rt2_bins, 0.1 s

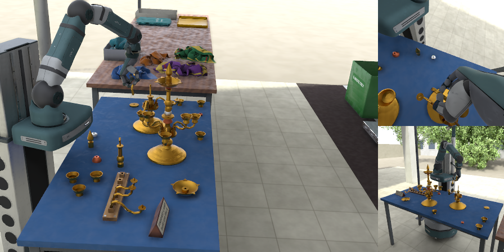R 204 460 250, 57 -17 -80, -81 1 -58, 0, tips 18 37 106, 19 54 108, 6 45 63. Base. Camera 1007 -1254 931, -26 87 -42, 95 31 4

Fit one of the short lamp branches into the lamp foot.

0 129 149 126 129 128 132 254 128 128 128 128 128 128 128 128 128 128 128 128
